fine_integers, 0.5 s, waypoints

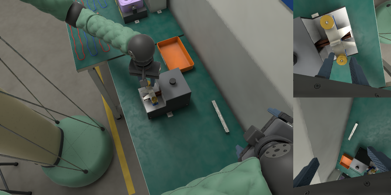R 897 -270 329, 22 56 -80, -61 -56 -56, 110. L 626 27 131, 0 0 -100, -96 28 0, 35. Base. Camera 666 -416 836, -6 47 -88, 99 -6 -10
89733,-27014,32944,-23282,9103,22,11000,62647,2718,13070,18905,-25087,-66,3523,0,0,0

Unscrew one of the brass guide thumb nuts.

89804,-26917,32906,-23289,9106,28,11000,62695,2892,13051,4072,-31081,-33,3523,-9,-3,4
